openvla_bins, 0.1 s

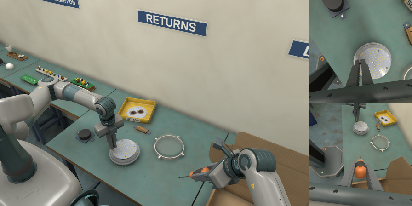R 159 247 796, -38 37 85, 74 -43 52, 32. L -209 215 1146, 1 77 63, 79 -40 47, 8. Base. Camera 968, -1 -78 -63

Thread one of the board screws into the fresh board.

128 128 128 128 128 128 0 128 130 129 128 128 128 1 128 128 128
